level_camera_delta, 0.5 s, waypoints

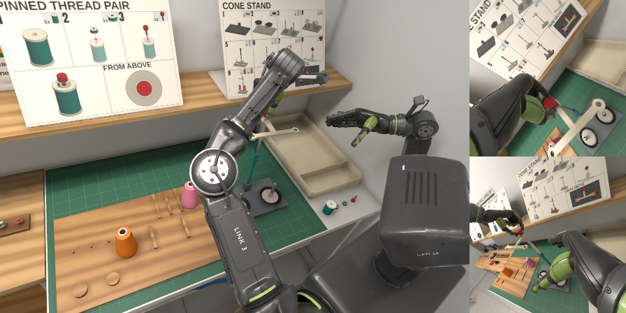R 396 499 657, -83 42 -38, -42 0 91, 96, tips 15 -12 123, 21 106 124, 4 106 125, -13 107 122, -28 104 102. L 166 481 694, 0 100 1, 4 1 -100, 13, tips 16 -27 124, 15 -66 126, 7 -45 69, -10 -41 62, -22 -41 56. Base. Camera 1681, 10 70 71, 99 -14 0

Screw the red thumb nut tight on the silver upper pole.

R500500500t500500500i500500500m500500500r500500500l500500500 L500500500500500500487t494481496i506518495m500500499r500500500l500500500 B500500500
